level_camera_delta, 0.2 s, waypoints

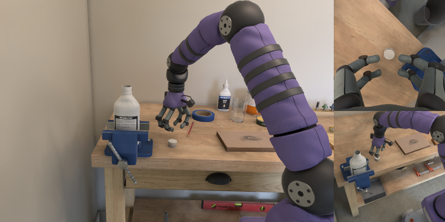R 44 387 892, 0 100 0, -74 -1 -67, 36, tips 18 -26 131, 18 26 131, -18 26 131, -18 -26 131. Camera 459, 2 33 94, 100 -5 0

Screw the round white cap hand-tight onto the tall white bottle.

R501506501501500500500t500500501i500500500m500500500r500500500
